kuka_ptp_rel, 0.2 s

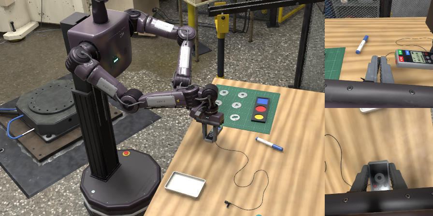R joints 54 -2 -14 53 -8 -104 -68, 688 -165 129, 8 -19 -98, -99 6 -9, 37. L joints 78 15 -108 84 -3 -66 -73, 670 -36 133, 94 -3 -33, -5 -100 -4, 5. Torso joints 736. Camera 1228 -1411 1296, -42 69 -59, 87 48 -7

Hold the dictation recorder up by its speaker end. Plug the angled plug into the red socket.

R: PTP_REL {A1 0.02, A2 0.00, A3 0.01, A4 -0.05, A5 -0.01, A6 0.03, A7 0.00}
R: GRIP(0.0)
L: PTP_REL {A1 -0.15, A2 -0.43, A3 0.11, A4 -0.45, A5 -0.07, A6 0.00, A7 -0.02}
L: GRIP(0.0)
